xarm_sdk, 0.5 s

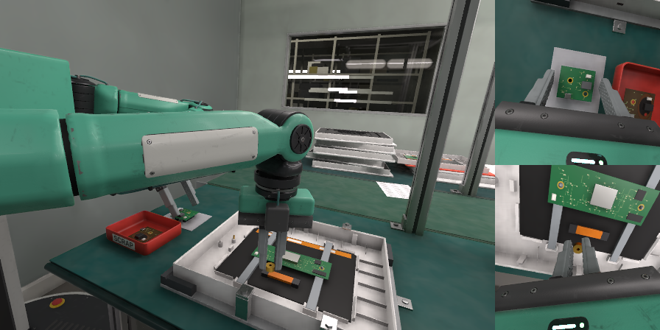R 732 -101 53, 0 1 -100, 99 15 0, 14. L 495 99 35, 51 -14 -85, -27 -96 0, 67. Base. Camera 745 -466 308, -15 96 -25, 98 17 5
right.set_servo_cartesian([732.2, -100.9, 53.0, -180.0, -0.4, 98.6])
right.set_gripper_position(107)
left.set_servo_cartesian([495.4, 99.0, 35.3, -180.0, -31.9, -15.4])
left.set_gripper_position(518)
base.move(0.0, 0.0, 0.0)

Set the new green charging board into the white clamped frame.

right.set_servo_cartesian([732.0, -101.0, 53.2, -180.0, -0.4, 98.6])
right.set_gripper_position(0)
left.set_servo_cartesian([495.4, 99.0, 23.8, -180.0, -32.0, -15.4])
